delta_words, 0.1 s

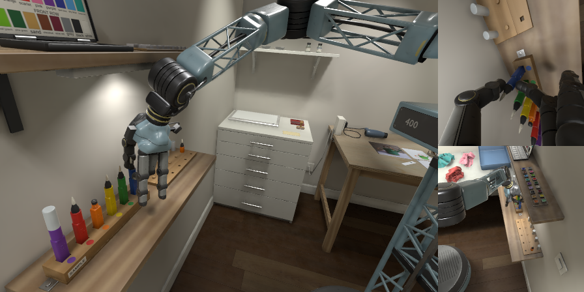R -217 328 545, -44 89 13, 66 41 -63, 18, tips 0 -22 175, 30 107 171, 0 19 177, -30 106 172. Base. Camera 443, 3 41 91, 100 -7 0

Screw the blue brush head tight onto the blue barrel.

R left 1 tipnear 9 cw 19 tipleft 3 close 16t500505498i500501499m500494498r500503498 B500500500
